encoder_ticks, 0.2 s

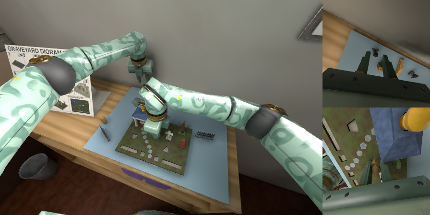R joints 82 3 -81 95 -150 122 149, 424 55 854, 0 0 -100, 98 -21 0, 21. L joints 99 17 -90 50 109 -93 64, 702 168 902, 22 1 -97, 3 -100 0, 31. Torso joints 250. Base. Camera 182 10 1282, 66 8 -74, 12 -99 0
2986,2085,1121,3124,337,3432,3740,21,3178,2236,1024,2619,3284,995,2779,31,250,0,0,2048

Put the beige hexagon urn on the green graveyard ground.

2985,2085,1120,3125,336,3431,3740,0,3175,2236,1023,2619,3281,998,2778,31,250,0,0,2048
